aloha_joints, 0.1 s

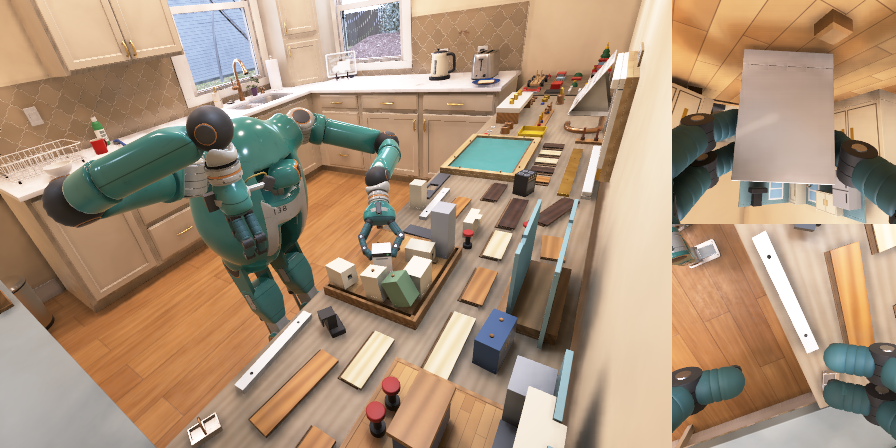R joints 93 91 -56 105 -70 107 -119, 398 -361 279, 0 -1 -100, 93 -36 0, 43, tips 0 -31 130, 12 30 131, -12 30 130. L joints 65 48 -61 111 -127 38 110, 498 -35 82, 41 -71 -56, 87 50 1, 45, tips 0 31 145, 12 -30 146, -12 -30 146. Torso joints 477. Base. Camera 897 -688 639, -55 66 -51, 81 57 -13
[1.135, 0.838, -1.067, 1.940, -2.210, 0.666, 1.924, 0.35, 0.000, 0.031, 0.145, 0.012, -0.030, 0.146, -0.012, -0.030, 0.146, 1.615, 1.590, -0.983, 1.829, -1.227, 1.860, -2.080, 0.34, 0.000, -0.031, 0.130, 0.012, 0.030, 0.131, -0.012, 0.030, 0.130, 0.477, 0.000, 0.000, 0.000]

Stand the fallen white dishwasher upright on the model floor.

[1.123, 0.832, -1.067, 1.936, -2.224, 0.661, 1.921, 0.24, 0.000, 0.016, 0.141, 0.012, -0.017, 0.143, -0.012, -0.017, 0.143, 1.615, 1.590, -0.983, 1.829, -1.227, 1.860, -2.079, 0.34, 0.000, -0.030, 0.130, 0.012, 0.030, 0.131, -0.012, 0.030, 0.130, 0.477, 0.000, 0.000, 0.000]
